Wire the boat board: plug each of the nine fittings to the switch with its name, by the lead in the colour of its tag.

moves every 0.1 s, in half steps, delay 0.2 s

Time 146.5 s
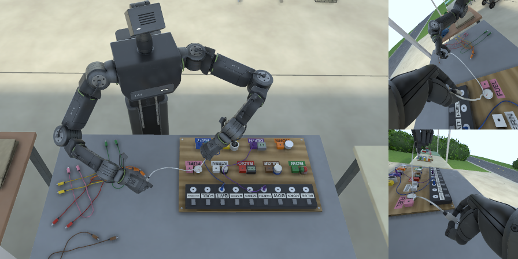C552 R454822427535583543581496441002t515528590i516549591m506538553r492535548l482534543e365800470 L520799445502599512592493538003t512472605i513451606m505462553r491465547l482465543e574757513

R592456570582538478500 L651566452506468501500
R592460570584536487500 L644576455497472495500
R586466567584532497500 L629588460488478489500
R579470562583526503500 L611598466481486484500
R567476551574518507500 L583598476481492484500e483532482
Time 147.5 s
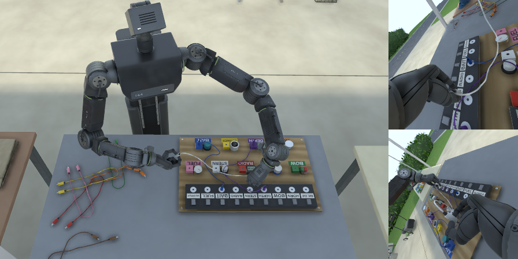C552 R487805451570513570554554436002t515528590i516549591m506538553r492535547l482535543e385813478 L568828430501600509577493564003t512472605i513451606m505462553r491465547l482465543e570766509

hold
hold
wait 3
L494498501
R494500499 L492498500
hold
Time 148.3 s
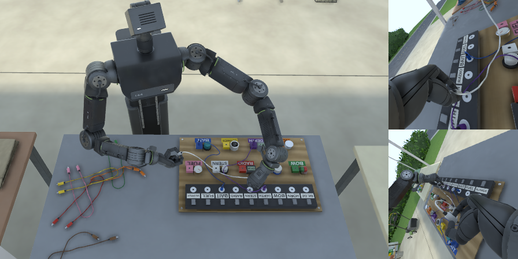C552 R489804452570511571554557438002t515528590i516549591m506538553r492535547l482535543e387813477 L568831430503600508577493564003t512472605i513451606m505462553r491465547l482465543e569767509

hold
hold
R498498502
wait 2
L500506502500500508500
L502514502503500515500
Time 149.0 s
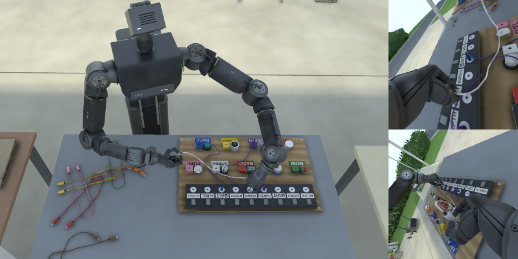C552 R488804452570511571554557438002t515528590i516549591m506538553r492535547l482535543e387813477 L568831430503600508577493564003t512472605i513451606m505462553r491465547l482465543e569767509

L504524501505500517500
L504528501503500515500
L502526502502500509500
Ri501493496r500501499 L498522502
L497520504
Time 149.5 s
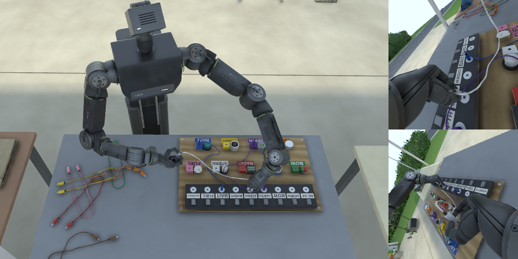C552 R488804452570511571554557438002t515528590i516549591m506538553r492535547l482535543e387813477 L568835430494599510577499564003t512472605i513451606m505462553r491465547l482465543e566770505

L497516504
L498514502
L498512502
L498508502
hold
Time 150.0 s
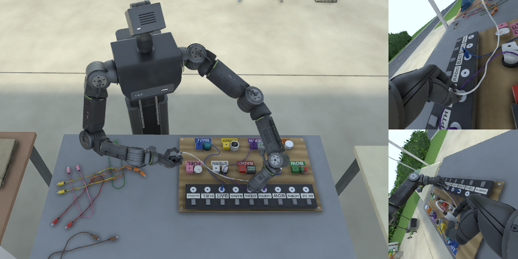C552 R488804452570511571554557438002t515528590i515548591m506538553r492536547l482535543e387813477 L568839430493599510577499564003t512472605i513451605m505462553r491465547l482465543e564772503

hold
L498506502
hold
hold
hold
